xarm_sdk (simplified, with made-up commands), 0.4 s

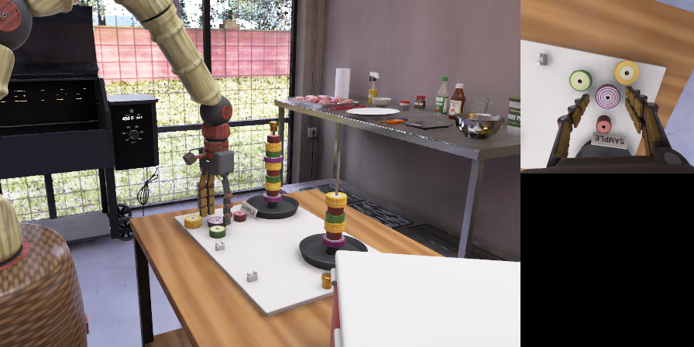R 574 166 46, -1 0 -100, -20 98 1, 75. Camera 117 -834 487, 49 82 -29, 86 -51 1
arm.set_servo_cartesian([574.0, 166.3, 46.0, 179.7, -0.7, -168.4])
arm.set_gripper_position(482)

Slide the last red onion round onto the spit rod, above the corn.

arm.set_servo_cartesian([574.7, 167.5, 34.1, 179.7, -0.5, -168.4])
arm.set_gripper_position(289)
